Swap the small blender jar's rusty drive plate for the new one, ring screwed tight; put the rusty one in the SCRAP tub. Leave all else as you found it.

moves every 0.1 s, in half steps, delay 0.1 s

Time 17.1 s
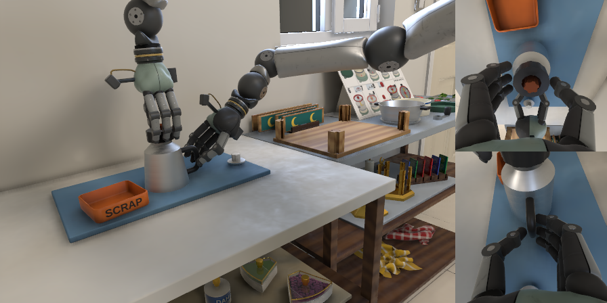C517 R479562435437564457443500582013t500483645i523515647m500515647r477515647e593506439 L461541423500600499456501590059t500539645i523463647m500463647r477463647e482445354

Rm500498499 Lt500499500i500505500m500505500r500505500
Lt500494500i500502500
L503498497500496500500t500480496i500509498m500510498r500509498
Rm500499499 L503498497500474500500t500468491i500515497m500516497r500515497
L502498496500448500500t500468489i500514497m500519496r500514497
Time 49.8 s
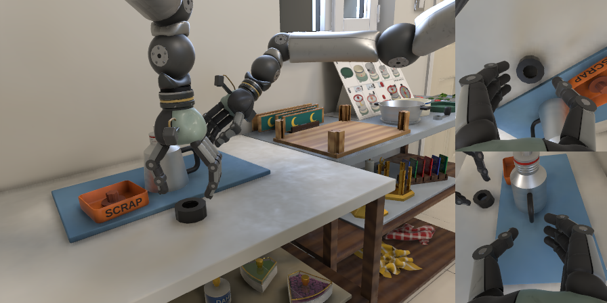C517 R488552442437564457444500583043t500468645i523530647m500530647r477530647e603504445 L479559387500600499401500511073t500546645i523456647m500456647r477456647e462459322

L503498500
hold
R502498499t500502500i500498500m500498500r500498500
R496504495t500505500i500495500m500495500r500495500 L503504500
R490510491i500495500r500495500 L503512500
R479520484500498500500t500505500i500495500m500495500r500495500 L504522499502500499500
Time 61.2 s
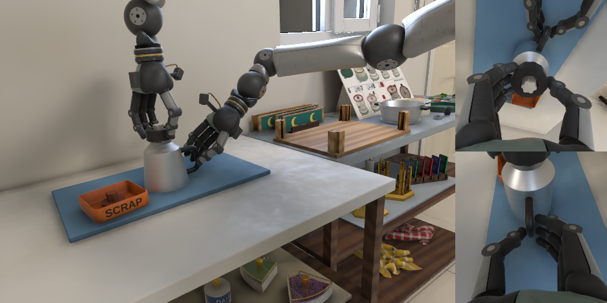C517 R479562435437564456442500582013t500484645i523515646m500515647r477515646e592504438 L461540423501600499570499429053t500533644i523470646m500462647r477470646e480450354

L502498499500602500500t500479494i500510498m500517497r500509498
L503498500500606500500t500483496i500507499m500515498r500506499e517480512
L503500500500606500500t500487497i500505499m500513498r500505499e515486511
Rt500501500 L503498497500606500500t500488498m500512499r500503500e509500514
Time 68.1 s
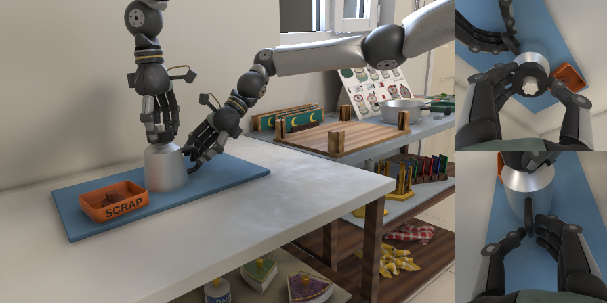C517 R479562435437564456443500582014t500483645i523515646m500515647r477515646e592504438 L460541423500600499464499407054t500535645i523470646m500463647r477471646e482446354

L503500497500602500500
L503498497500604500500e505504509
L503498497500604500500e503510510
L503500497500600500500t500489498i500502500m500511498r500503499
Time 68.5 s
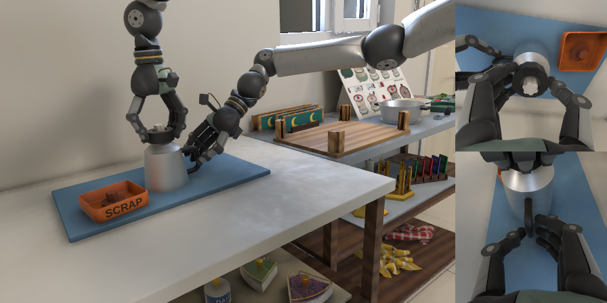C517 R479562435437564456443500582014t500483645i523515646m500515647r477515646e592504438 L461541423501600499409500458054t500535645i523470646m500464647r477471646e482446354

L503500497498600501500t500479494i500507498m500517497r500508498e506508511
L504498499498600501500t500467488i500514496m500523494r500514496
L503500497500604500500t500465487i500515496m500525494r500515496e503510510
Rt500501500 L503498497500602500500m500526494r500516496e502508506
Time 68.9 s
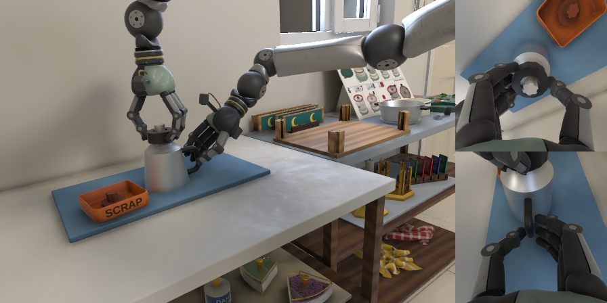C517 R479562435437564456443500582014t500483645i523515646m500515647r477515646e592505438 L461542423500600499405501532053t500534645i523472646m500464647r477472646e482446354

L503498497500602500500e504508507
Rt500501501 L503498497500602500500e505506509
L502500499500604500500r500515496e505506509
L502500499500602500500e505506509
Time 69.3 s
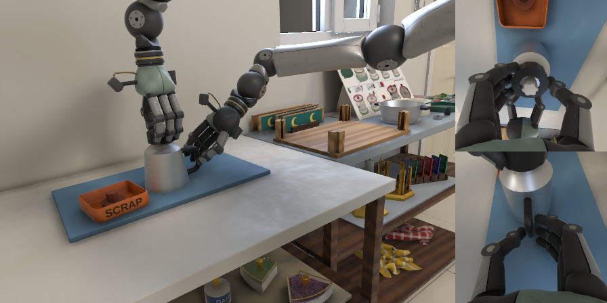C517 R479562435437564456443500582014t500483645i523515646m500515647r477515646e592505439 L461542423501600499455501589052t500534644i523472646m500464647r477472646e482446354

Rt500501500 L503498497500600500500e504506507
L503498497500600500500e502508506
L502498499500592500500
L502498499500580500500e505502506
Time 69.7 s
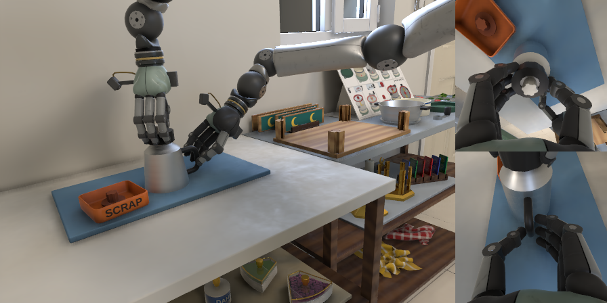C517 R479562435437564456443500582013t500483646i523515646m500515647r477515646e592505438 L461542423501600499529501596052t500534644i523472646m500464647r477472646e482446354

Rt500501499 L502500499500570500500e501510504
L500500497502558499500
L502500499502548499500
L502500499500540500500e504508507
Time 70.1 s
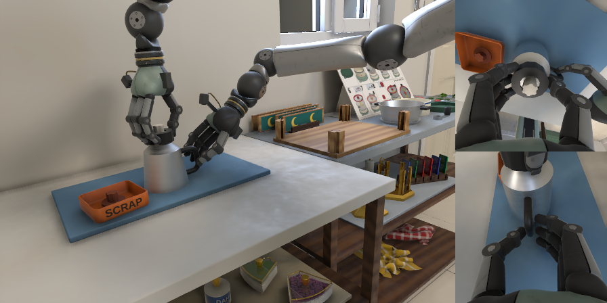C517 R479562435437564456442500582015t500482646i523515646m500515647r477515646e592505438 L461542423501600499571500571052t500534644i523472646m500464647r477472646e482445354

L503500497500530500500
Rt500504498 L503500497500522500500
Rt500505498 L503500497500514500500
Rt500507498
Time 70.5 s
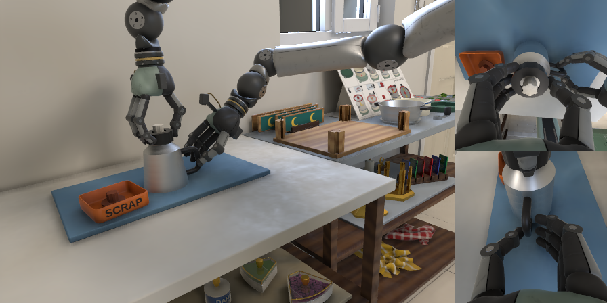C517 R479562435438564456442500582018t500479646i523515646m500515647r477515646e592505438 L461542423500600499583501556052t500534644i523472646m500464647r477472646e482446355

hold
Rt500509497
Lt500474492i500511498m500520496r500511497
Rt500510497 L502500496500498500500t500491498i500504499m500507499r500504499
Rt500511497 L502500496500494500500t500501500i500499500m500499500r500499500
Rt500510497 L503500495499494498500
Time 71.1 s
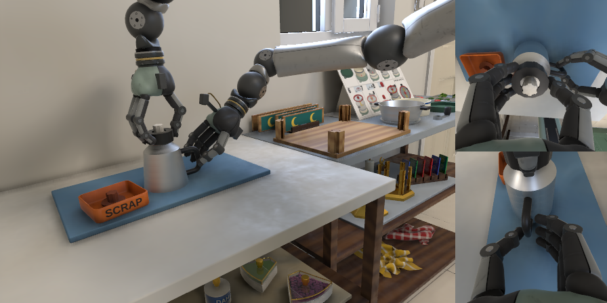C517 R479562435438564456442500582015t500481645i523515646m500515647r477515646e592505438 L460542423500600499582501558054t500535644i523471646m500463647r477472646e482446354

Rt500509497 L505500496499494498500m500499500r500499500
L505500496500492500500t500500499i500499500m500499500r500498500
Rt500503498i500502500m500502500r500502500 L505500496500494500500t500502500i500498500m500497500r500496500
Rt500498499i500505501m500505500r500505501 L503500497500496500500t500506500i500491500m500493500r500489500
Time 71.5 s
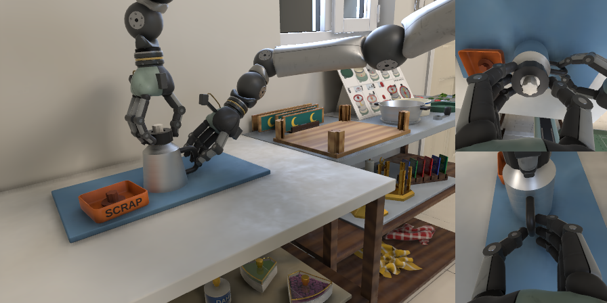C517 R479562435437564456442500582010t500487644i523515646m500516647r477515646e592505438 L460542423500600499578501562058t500537644i523469646m500461647r477470646e482446354

Rt500491499i500508500m500509499r500508500 L503498497500494500500t500511500i500486500m500491499r500487500
Rt500485500i500511500m500511500r500511500 L503496497502494499500t500512500i500483500m500490499r500486500
Rt500483501i500512500m500511500r500512500 L502496499502496499500t500512501i500487501m500490500r500487501
R508492501t500483502i500512500m500511500r500512500 L502490499500496500500t500512500i500489500m500489500r500487500
